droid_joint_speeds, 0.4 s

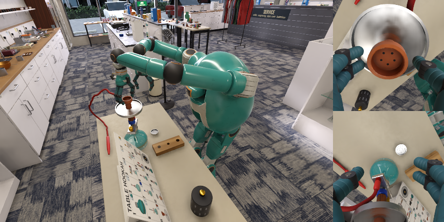R joints 96 80 -62 121 106 -95 -78, 389 -231 343, 1 0 -100, -80 60 -1, 73, tips 0 -46 146, 12 44 147, -12 45 147. L joints 121 10 -77 41 -77 97 -87, 526 -108 364, 1 2 -100, -81 -58 -2, 71, tips 0 45 145, 12 -44 146, -12 -44 146. Torso joints 463. Base. Camera 614 698 818, -30 -76 -58, -92 40 -4

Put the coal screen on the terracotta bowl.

[-0.17, -0.14, -0.13, 0.18, -0.26, 0.21, 0.22, 0.42, 0.000, 0.000, 0.000, 0.000, 0.000, 0.000, 0.000, 0.000, 0.000, 0.10, 0.12, 0.05, 0.03, 0.05, 0.13, -0.03, 0.24, 0.000, 0.039, 0.000, 0.000, -0.038, 0.000, 0.000, -0.039, 0.000, -0.001, 0.000, 0.000, 0.000]
